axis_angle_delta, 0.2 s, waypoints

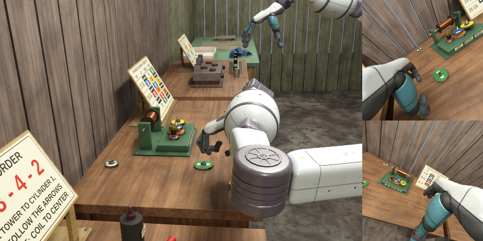R 618 -462 1233, 0 0 -100, 100 0 0, 119, tips 21 -14 152, 30 130 154, 6 130 155. L 696 23 932, 2 -1 -100, -99 -13 -1, 26, tips 24 -26 133, 25 -90 135, 9 -54 93. Camera 427 1154 1483, 31 -89 -34, -95 -32 -4

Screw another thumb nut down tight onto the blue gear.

right position: 0.0 0.0 0.0; rotation: -0.72 0.68 -0.14 0.1
left position: -4.4 3.8 -2.0; rotation: 0.08 0.08 0.99 6.5; gripper: 2.7; thumb: 0.0 0.0 0.0; index: 0.0 0.0 -0.1; middle: 0.0 0.0 0.0
